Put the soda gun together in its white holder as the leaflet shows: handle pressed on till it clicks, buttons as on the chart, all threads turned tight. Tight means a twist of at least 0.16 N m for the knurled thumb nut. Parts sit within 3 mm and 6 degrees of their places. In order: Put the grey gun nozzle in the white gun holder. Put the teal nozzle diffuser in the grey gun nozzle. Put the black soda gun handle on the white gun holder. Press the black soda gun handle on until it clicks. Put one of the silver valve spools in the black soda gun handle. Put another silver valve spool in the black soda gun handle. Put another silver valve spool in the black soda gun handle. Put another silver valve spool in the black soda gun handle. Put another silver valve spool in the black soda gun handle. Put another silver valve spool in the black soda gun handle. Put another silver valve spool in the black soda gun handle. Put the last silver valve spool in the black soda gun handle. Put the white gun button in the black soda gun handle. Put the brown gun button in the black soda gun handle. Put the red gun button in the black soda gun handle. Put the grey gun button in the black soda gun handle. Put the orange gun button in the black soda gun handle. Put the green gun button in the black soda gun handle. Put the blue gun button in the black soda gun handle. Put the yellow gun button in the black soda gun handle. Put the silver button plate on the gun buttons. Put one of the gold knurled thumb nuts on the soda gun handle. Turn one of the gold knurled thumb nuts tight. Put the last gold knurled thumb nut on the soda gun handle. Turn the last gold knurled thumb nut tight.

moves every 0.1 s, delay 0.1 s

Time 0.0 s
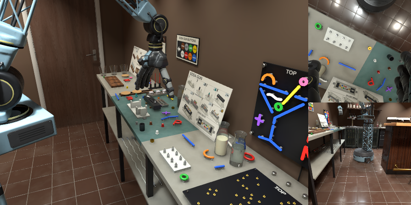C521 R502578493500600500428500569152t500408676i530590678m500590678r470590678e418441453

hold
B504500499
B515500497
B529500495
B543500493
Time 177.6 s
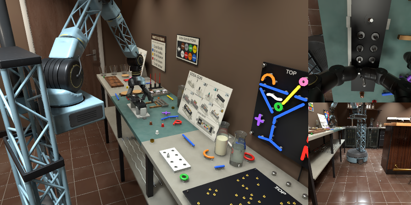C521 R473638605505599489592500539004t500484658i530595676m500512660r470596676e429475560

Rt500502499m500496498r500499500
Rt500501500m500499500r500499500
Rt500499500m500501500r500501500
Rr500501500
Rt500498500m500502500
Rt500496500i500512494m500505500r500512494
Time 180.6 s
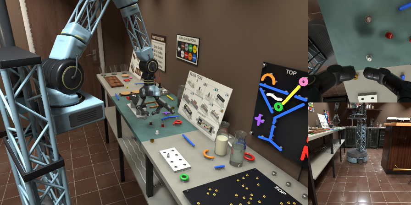C521 R497633533503599489598499519013t500481658i530623659m500517660r470624657e455457528

R521504437499506500500e528500476
R521504438499506500500e527501475
R521504436500506500500e526503477
R522504435500506500500e526505478
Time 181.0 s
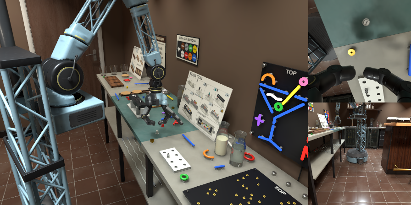C521 R506635507501599489600500510013t500481658i530623659m500517660r470624657e467457517

R522504435499505500500e526506479
R520506437499505500500e528508478
R518510444499504499500e530510475
R515515454499503499500e531512473
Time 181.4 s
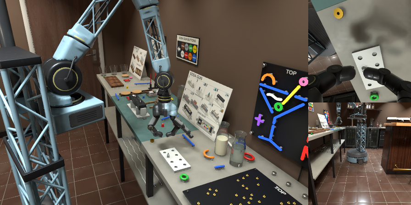C521 R514638482500599488600500503013t500481658i530623659m500517660r470624657e479460507

R510520471e529515477
R505521485500501500500e525515484
R501514495e515510492
R500505499e505503497
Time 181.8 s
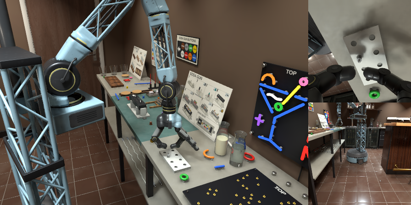C521 R517645474500599488600500501013t500481658i530623659m500517660r470624657e490466500

Re500499499
hold
R500501500
R500510500
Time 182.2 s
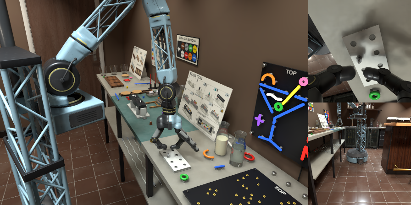C521 R517646474500599488600500501013t500481658i530623659m500517660r470624657e490466499

R500519501
R501522501
R501519500
R500511500
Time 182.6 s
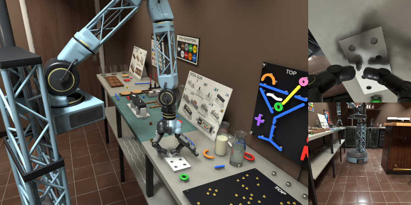C521 R517653474500599488600500501013t500481658i530623659m500517660r470624657e497472498

hold
hold
hold
Rt500504500i500502498m500496500
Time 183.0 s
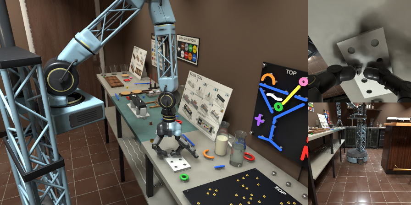C521 R517654474500599488600500501013t500481658i530623659m500517660r470624657e498473497

Rt500505500m500495500
Rm500495500
Rt500501500m500498500
Rt500500499i500502498m500497498r500499501
